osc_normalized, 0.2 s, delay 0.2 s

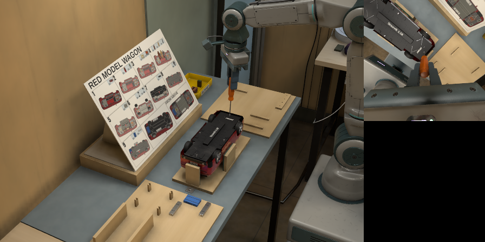R 454 0 221, 2 0 -100, 71 -70 1, 17. Camera -48 1219 983, 40 -72 -57, -88 -48 -2

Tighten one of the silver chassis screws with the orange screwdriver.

[0.001, 0.004, 0.000, 0.006, 0.009, -0.713, 1.00]
